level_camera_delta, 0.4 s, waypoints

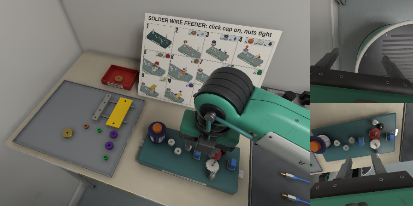R 99 435 180, 0 100 1, 95 0 -32, 49. L -438 1002 20, 4 99 15, 91 2 -41, 110. Camera 1434, -3 80 60, 100 3 0

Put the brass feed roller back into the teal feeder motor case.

R355492540500500500500 L500500500500500500500
